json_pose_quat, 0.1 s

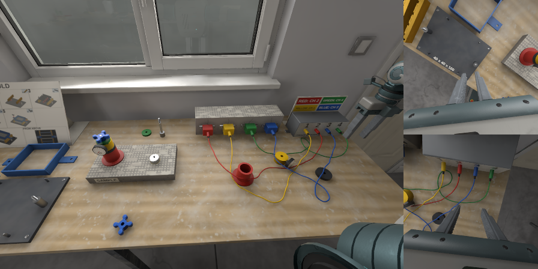R 385 -794 131, 0 0 -100, -30 -95 0, 60. L 559 429 212, 0 0 -100, 45 -89 0, 24. Base. Camera 132 -29 592, 69 -25 -68, -34 -94 0
{"right": {"position": [0.385, -0.794, 0.131], "rotation": [0.001, -0.989, 0.150, -0.001], "gripper": 0.060}, "left": {"position": [0.559, 0.429, 0.212], "rotation": [0.000, 0.973, 0.230, -0.002], "gripper": 0.024}, "base": [0.000, 0.000, 0.000]}

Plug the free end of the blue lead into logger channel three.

{"done": true}
